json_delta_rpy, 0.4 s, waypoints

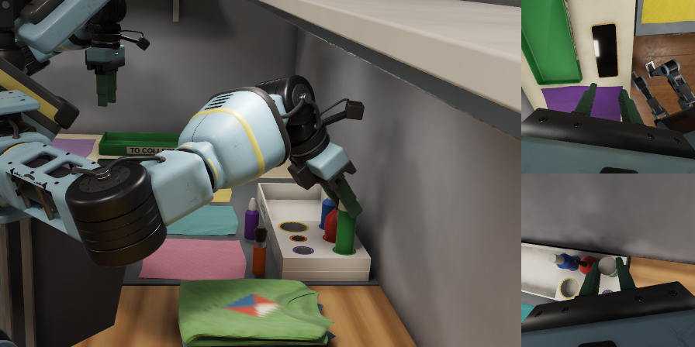R 542 -524 897, 59 -8 -80, -14 -99 0, 28. L 453 222 940, 0 0 -100, -71 -71 0, 40. Base. Camera -165 -1295 1239, 55 79 -28, 83 -56 5

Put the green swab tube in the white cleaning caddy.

{"right": {"position": {"x": 0.1, "y": 0.0, "z": -11.0}, "grip": 0.00}, "base": {"forward": -0.1, "left": 0.0, "turn_left": 0.0}}
